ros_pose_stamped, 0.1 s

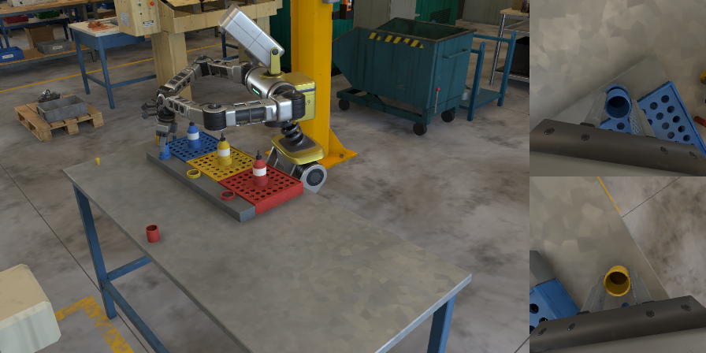R 480 -314 32, 25 -1 -97, -4 -100 0, 39. L 502 -74 87, 18 -10 -98, -46 -89 0, 39. Base. Camera 757 1774 904, -31 -82 -47, -93 37 -4
right_pose: {position: {x: 0.4803, y: -0.3140, z: 0.0324}, orientation: {x: 0.992, y: -0.018, z: 0.125, w: 0.002}}
right_gripper: {position: 0.0391}
left_pose: {position: {x: 0.5024, y: -0.0744, z: 0.0870}, orientation: {x: 0.967, y: -0.234, z: 0.102, w: 0.025}}
left_gripper: {position: 0.0387}
base: {forward: 0.0000, left: 0.0000, turn_left: 0.000}

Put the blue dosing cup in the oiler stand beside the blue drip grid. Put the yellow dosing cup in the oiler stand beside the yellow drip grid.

right_pose: {position: {x: 0.4807, y: -0.3140, z: 0.0322}, orientation: {x: 0.992, y: -0.018, z: 0.125, w: 0.002}}
right_gripper: {position: 0.0332}
left_pose: {position: {x: 0.5024, y: -0.0744, z: 0.0780}, orientation: {x: 0.967, y: -0.234, z: 0.101, w: 0.024}}
left_gripper: {position: 0.0328}
